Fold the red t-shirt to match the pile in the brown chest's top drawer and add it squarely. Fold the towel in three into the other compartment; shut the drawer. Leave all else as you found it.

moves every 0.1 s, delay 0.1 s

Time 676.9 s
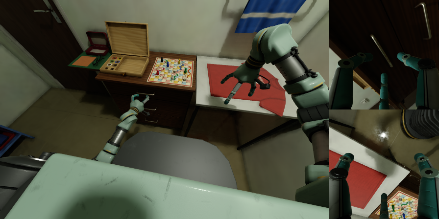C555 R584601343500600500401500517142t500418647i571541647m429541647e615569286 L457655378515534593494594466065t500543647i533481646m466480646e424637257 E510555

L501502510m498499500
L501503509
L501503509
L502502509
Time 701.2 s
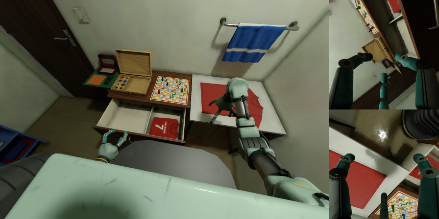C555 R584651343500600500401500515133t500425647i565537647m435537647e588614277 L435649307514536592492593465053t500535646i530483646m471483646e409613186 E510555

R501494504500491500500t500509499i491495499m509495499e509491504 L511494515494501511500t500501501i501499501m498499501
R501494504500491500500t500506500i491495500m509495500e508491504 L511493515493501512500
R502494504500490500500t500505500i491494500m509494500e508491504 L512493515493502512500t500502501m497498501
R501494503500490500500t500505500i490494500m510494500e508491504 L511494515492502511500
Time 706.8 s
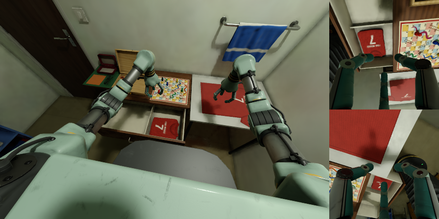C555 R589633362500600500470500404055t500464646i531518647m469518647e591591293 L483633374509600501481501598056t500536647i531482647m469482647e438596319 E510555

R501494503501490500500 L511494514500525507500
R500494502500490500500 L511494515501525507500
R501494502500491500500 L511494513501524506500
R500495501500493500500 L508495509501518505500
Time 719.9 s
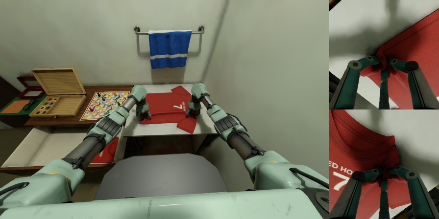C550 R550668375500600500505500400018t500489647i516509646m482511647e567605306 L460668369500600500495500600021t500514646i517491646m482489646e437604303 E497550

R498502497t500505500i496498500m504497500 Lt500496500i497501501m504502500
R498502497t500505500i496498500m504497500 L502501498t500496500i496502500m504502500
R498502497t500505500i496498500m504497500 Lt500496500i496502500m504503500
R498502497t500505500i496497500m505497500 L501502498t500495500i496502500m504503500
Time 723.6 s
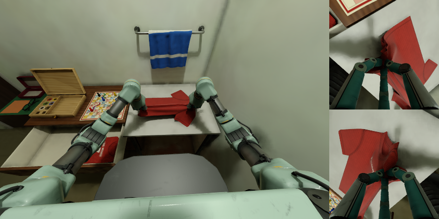C550 R545638371498593536504536407003t500496647i510508646m490508646e580613295 L458638367498593537496463593004t500506647i510493646m489493647e420610293 E497550

R496470495512500501500 L495471495512500500500e491503495
R497477496509500500500 L497478496
L498486497505500500500
hold
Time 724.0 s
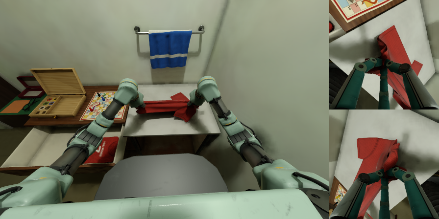C550 R544631370498589546504546411003t500496647i510508646m490508646e582613294 L457631367498589546496454589004t500506647i509493646m490493647e417611292 E497550

hold
hold
hold
hold
hold
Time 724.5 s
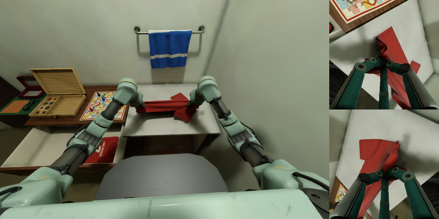C550 R544630370498589546504546412003t500496647i510508646m490508646e582613294 L457630366498588547496453588004t500506647i509493646m490493647e417611292 E497550

L499499499
R500499500
hold
hold
hold
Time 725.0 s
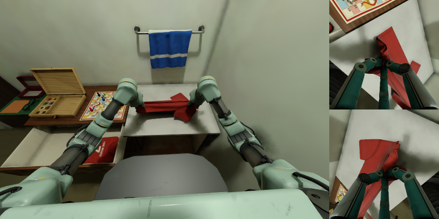C550 R544630371498589546504546412003t500496647i510508646m490508646e582613294 L457631367498588547496453588004t500506647i509493646m490493647e417611292 E497550

hold
L500498499
hold
B498504499
B493515498
B488528496
B485534496
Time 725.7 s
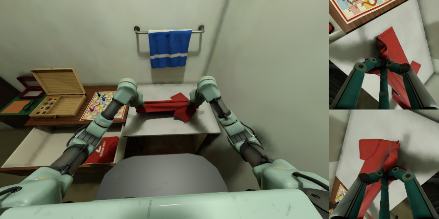C551 R543631370497589546504546411003t500496647i510508646m490508646e577613292 L456630366498589546496454589004t500506647i509493646m489493647e412610290 E497550

B486531496
R498497498 B492519498
hold
hold
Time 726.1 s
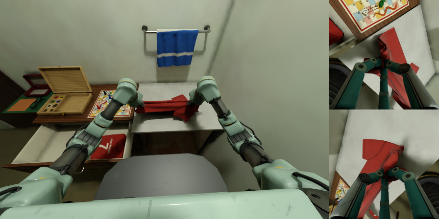C550 R545629372499588547505547412003t500496647i510508646m490508646e586613297 L458630368499588547496453588004t500506647i509493646m489493647e421611294 E497550

hold
hold
hold
L494497495501500500500
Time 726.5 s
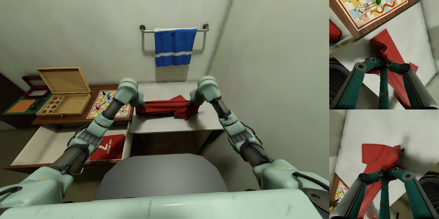C550 R543631370497589546504546411003t500496647i510508646m490508646e580613293 L456631366498589546496454589004t500506647i509493646m489493647e415611291 E497550

hold
hold
hold
hold
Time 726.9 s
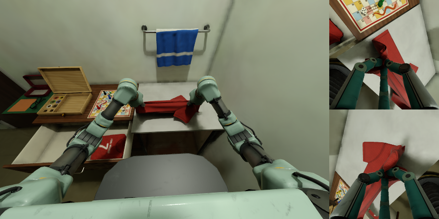C550 R544630371498589546504546412003t500496647i510508646m490508646e582613295 L457630367498588547496453588004t500506647i509493646m489493647e417611292 E497550

hold
L499498498
hold
hold
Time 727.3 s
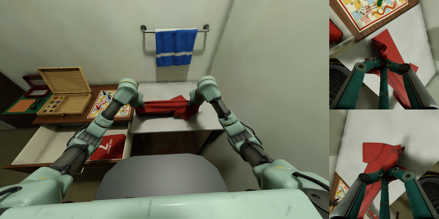C550 R544630371498589546504547412003t500496647i510508646m490508646e582613294 L457630367498588547496453588004t500506647i509493646m489493647e417611292 E497550

hold
hold
hold
R500497499 L500497498
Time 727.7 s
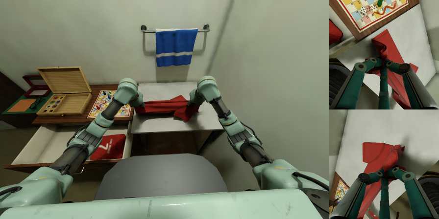C550 R544630371498589546504546412003t500496647i510508646m490508646e582613294 L457630367498588547496453588004t500506647i509493646m489493647e417611292 E497550

R499492499e498494501 L500492498e501493501
R500484499e498485501 L500484499e501485501
R500474499e499476502 L500474499e501475502
R500465498e499469503 L500465499e501469503
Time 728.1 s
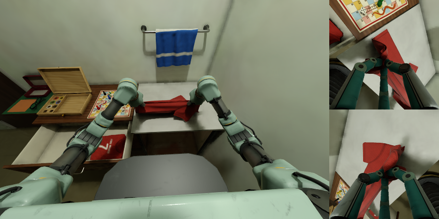C550 R544630371498589546504546412003t500496647i510508646m490508646e582612294 L457630367498588547496453588004t500506647i509493646m489493647e417609292 E497550

R500463498e499467504 L500463498e501467503
R500465498e499468503 L500465498e501468502
R500468499e499469502 L500469498e501470501
R499470499e499470501 L500471499e501471501
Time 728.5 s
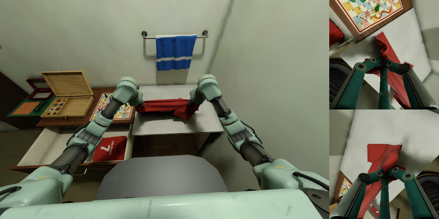C550 R544628371498589546504546412003t500496647i510508646m490508646e582611295 L457628367498588547496453588004t500506647i509493646m489493647e417609293 E497550

R499470499e498471501 L500471499e501471501
R500474498e498473499 L500474499e501473499
R500481498e498479498 L500481498e501478498
hold
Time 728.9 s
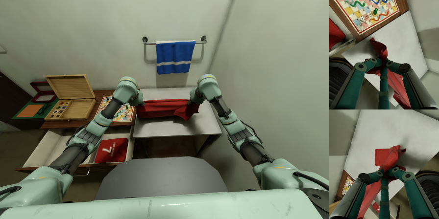C550 R544629371498589546504546412003t500496647i510508646m490508646e582611295 L457629367498588547497453588004t500506647i509493646m489493647e417609292 E497550

hold
hold
L499498499
hold
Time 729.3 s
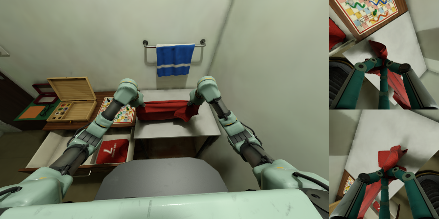C550 R544631371498589546504546412003t500496647i510508646m490508646e582613294 L457631366498588547496453588004t500506647i509493646m489493647e417611292 E497550

hold
hold
hold
hold
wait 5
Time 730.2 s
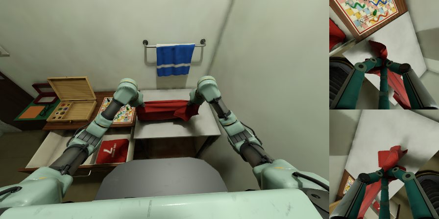C550 R544630371498589546504546412003t500496647i510508646m490508646e582613294 L457630367498588547496453588004t500506647i509493646m489493647e417611292 E497550

R501489497505500500500 L501489496505500500500
R503480495509500500500 L503480494509500500500
R504472493513500501500 L504472492513500501500
R505469492514500501500 L505469491514499501500
R505468493515499501500 L505468491515499501500
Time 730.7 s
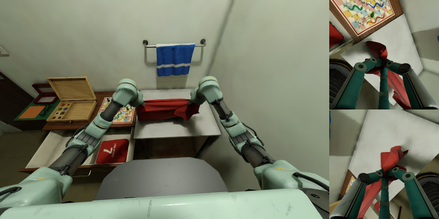C550 R545625370497584554504554416003t500496647i510508646m490508646e585613292 L458625365497584555497445584004t500506647i509493646m490493647e416611291 E497550

R505468493515499501500e509502492 L505468492515499500500e501503497
R505468493515499501500 L505468492515500500500
R505468493515500500500 L505468492515500500500
R505468493515500500500m535477465 L505468492515500501500
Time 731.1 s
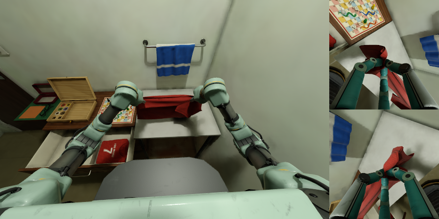C550 R546616369496575566504567425003t500496647i510508646m491508645e588614289 L459616364497574567496433574004t500506647i509493646m490493647e415612290 E497550

R505468493515500500500 L505468492515499501500
R505468493515500501500 L505468492515499501500
R505469493515500501500e508501493 L505470492514499500500
R503477495e505502495 L504477494510500500500
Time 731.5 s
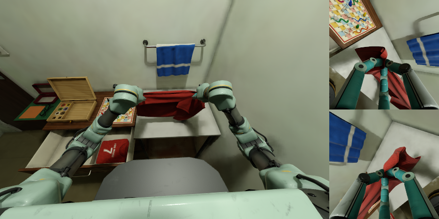C550 R548606367496563577504577437003t500496647i510508646m491508645e592614287 L461606362495563578497422563004t500506647i509494646m490493647e416612290 E497550

R502486496507500500500 L502486496506500500500
R500493498
hold
hold
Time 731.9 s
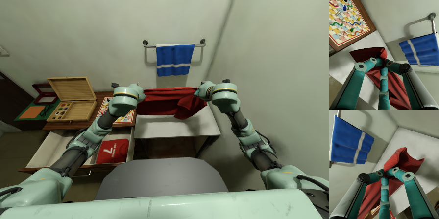C550 R548602367496557582503582443003t500496647i510508646m491508645e592615286 L462602362495557582497418557004t500506647i509494646m490493647e416612290 E497550

hold
hold
hold
hold
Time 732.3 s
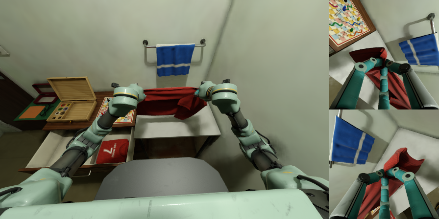C550 R548602367496557582503582443003t500496647i510508646m491508645e592615286 L462602362495557582497418557004t500506647i509494646m490493647e416612290 E497550

hold
hold
hold
hold
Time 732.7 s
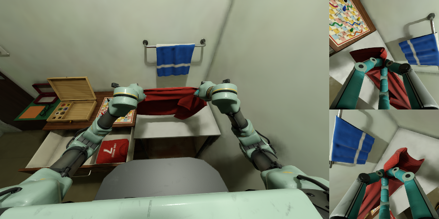C550 R548602367496557582503582443003t500496647i510508646m491508645e592615286 L462602362495557582497418557004t500506647i509494646m490493647e416612290 E497550

hold
R500502500 L499502499
R500506501 L499506501
R500509502 L499509502
R499510502500500500500 L499511502
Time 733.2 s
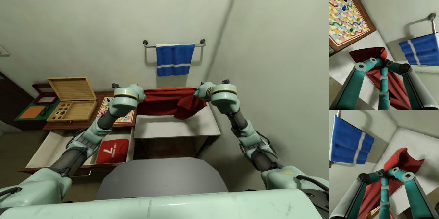C550 R548603367496557582503582443003t500496647i510508646m491508645e593615285 L461603362495557582496418557004t500506647i509494646m490493647e415612289 E497550

R499510502 L499511502
R499511503 L500511503
R499512506 L499511506
R499512510 L499512510
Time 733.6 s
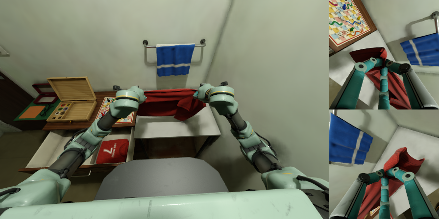C550 R548607369495557582503582443003t500496647i510508646m491508645e593616284 L462607364495557582497418557004t500506647i509494646m490493647e413613288 E497550

R499512513500499500500e496502500 L499512513
R499512515 L499512514
R498512515 L498512515
R499512515500500500500 L498512515
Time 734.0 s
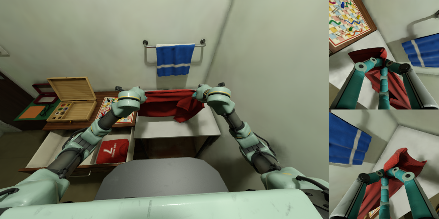C550 R548612373495557582504582443003t500496647i510508646m491508645e592617284 L461611368495557582497418557004t500506647i509494646m490493647e412612288 E497550

R499512514 L498512515
R499512515 L499512515
R498512515 L499513515
R498512515 L499513515
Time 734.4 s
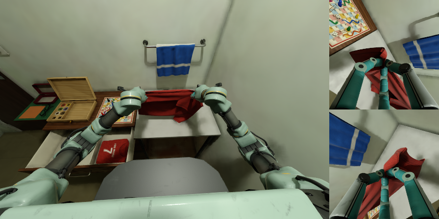C550 R548616378495558582504582442003t500496647i510508646m491508645e591617284 L461616373495557582497418557004t500506647i509494646m490493647e411611289 E497550

R499512515 L498512515
R499512515 L498512515
R499512515 L498512515
R499512514 L498512515
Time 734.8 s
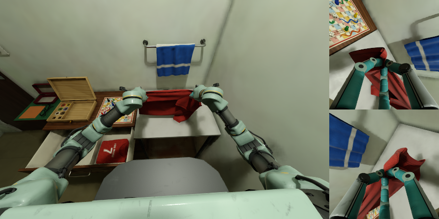C550 R547620383495558581504582442003t500496647i510508646m491508645e590616285 L461620378495557582497418557004t500506647i509494646m490493647e411610290 E497550

R499512514 L499512515
R499512515 L499512515
R499512515 L499512514
R498512515 L499512514
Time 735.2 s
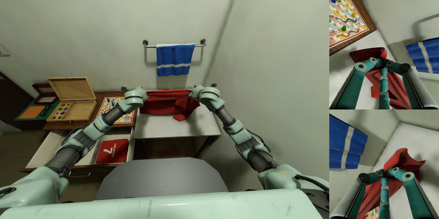C550 R547624388495558582504582442003t500496646i510508646m491508645e589616287 L460624383495557582497418557004t500506647i509494646m490493647e411609291 E497550

R498513515 L499512515
R498512515 L499512515
R499512515e489500507 L499512515
R499512515 L499512515
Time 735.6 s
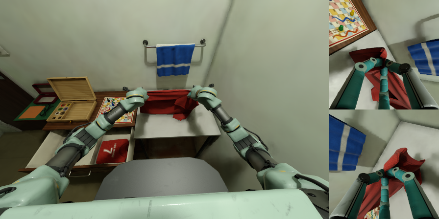C550 R547629393495558582504582442003t500496646i510508646m491508645e587616289 L460628388495557582497418557004t500506647i509494646m490493647e413608292 E497550

R499512514 L498512515
R499512515 L498512515
R499512515 L498512515
R498512515 L499512514
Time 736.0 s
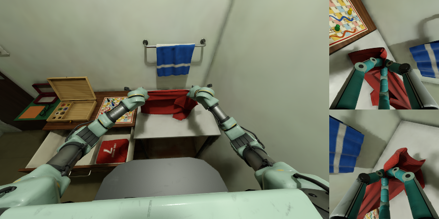C550 R546633398495558582504582442003t500496646i510508646m491508645e584615290 L460633393495557582496418557004t500506647i509494646m490493647e415607294 E497550

R499512515 L499512515
R499512515 L499512515
R499512514 L498512515
R499512514 L498512515
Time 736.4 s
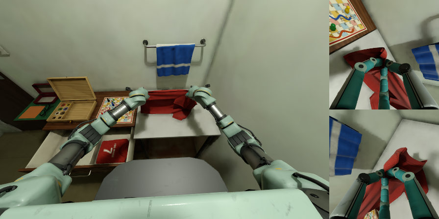C550 R546637403495558582504582442003t500496646i510508646m491508646e581614293 L459637398495557582497418557004t500506647i509494646m490493647e417606295 E497550

R499512515 L499512514
R499512515 L499512514
R499512515 L499512515
R499512515 L498512515
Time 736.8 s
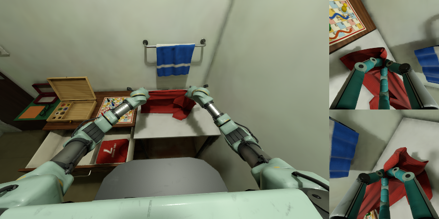C550 R546642408495558582504582442003t500496646i510508646m491508646e579613296 L459641403495557582497418557004t500506647i509494646m490493647e420605297 E497550

R498512514 L499512515
R498512514 L498512514
R499511514 L498512514
R499511514 L499511513
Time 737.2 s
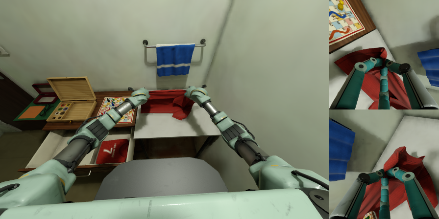C550 R546646413495558582504582442003t500496646i510508646m491508646e575611299 L459646408495557582497418557004t500506647i509494646m489493647e424604300 E497550

R499508510 L499508510
hold
hold
hold
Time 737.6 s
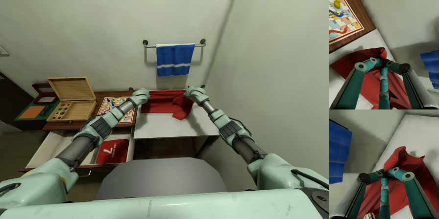C550 R545648416495558582504582442003t500496646i510508646m491508646e573609301 L459648411495557582497418557004t500506647i509494646m489493647e427602301 E497550

hold
hold
hold
hold
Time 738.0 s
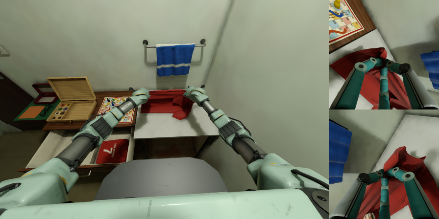C550 R545648416495558582504582443003t500496646i510508646m491508646e572609301 L459648411495557582497418557004t500506647i509494646m489493647e428602301 E497550

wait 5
R500498502 L499498501
R499498505 L499498505
R499498509 L499498508
R499498510 L499498510
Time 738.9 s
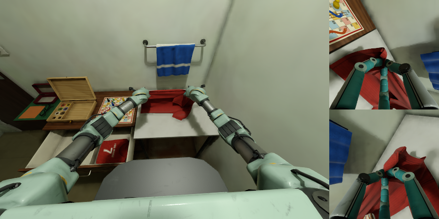C550 R545648418495558582504582443003t500496646i510508646m491508646e571608302 L458648413495557582497418557004t500506647i509494646m489493647e429601302 E497550

R499498510 L499498510
R499498510 L500498510
R499497510 L499498510
R499498510 L499498509
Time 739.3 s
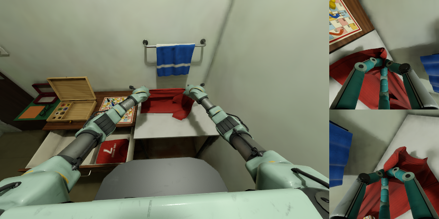C550 R545649421495558582504582442003t500496646i510508646m491508646e568605305 L458648416495557582496418557004t500506647i509494646m489493647e433599305 E497550

R499497511 L499497510
R500498510 L499497510
R499497510 L499498509i462523462
R499498509500501500500 L499497508
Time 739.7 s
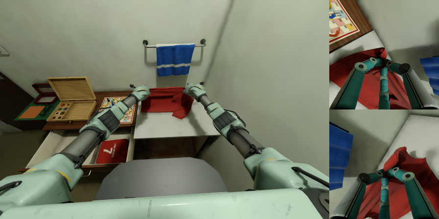C550 R545649425495558582504582442003t500496646i510508646m491508646e564600309 L458648420495557582497418557004t500506647i509494646m489493647e438595307 E497550

L499497505
hold
hold
R500497497
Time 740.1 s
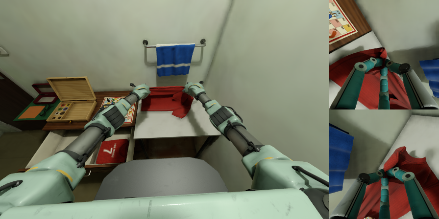C550 R545649428495558582503582442003t500496646i510508646m491508646e561598311 L458648423495557582497418557004t500506647i509494646m489493647e443592309 E497550

hold
hold
hold
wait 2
R499497495
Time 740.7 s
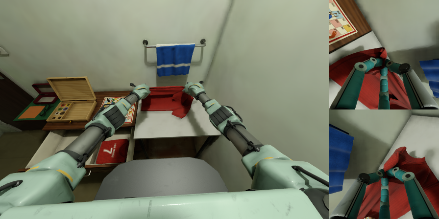C550 R545648428496558582503582442003t500496646i510508646m491508646e561597311 L458648423495557582497418557004t500506647i509494646m489493647e443592309 E497550

R499496494
hold
R500496494
hold
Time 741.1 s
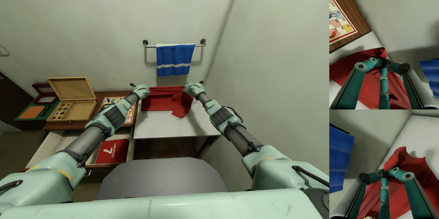C550 R545648427496558582503582442003t500496646i510508646m491508646e562598311 L458648423495557582497418557004t500506647i509494646m489493647e443592309 E497550

hold
hold
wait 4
R499497497e496502502 Le500504501
Re499506501 Le496507500
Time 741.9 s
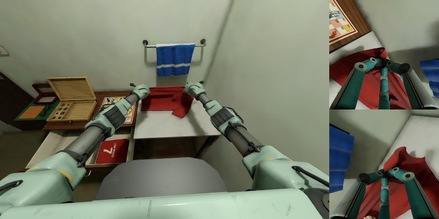C550 R545648427496558582503582442003t500496646i510508646m491508646e562598311 L458648423495557582497418557004t500506647i509494646m489493647e443592309 E497550

Re501511501 L499497495e493512500
Re503513501 Le491514501
Re504515502 Le490515501
Re505517502 Le490517502
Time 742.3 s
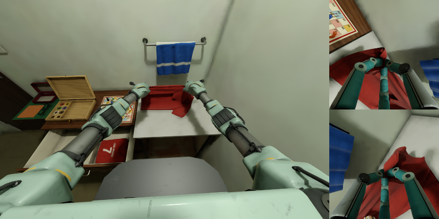C550 R545644427496558582503582442003t500496646i510508646m491508646e564599310 L458644422495557582497418557004t500506647i509494646m489493647e439593308 E497550

R500496497e506519502 L499496497e490518503
Re506521503 Le491519503
Re505522503 Le492520503
Re504521504 Le492520504
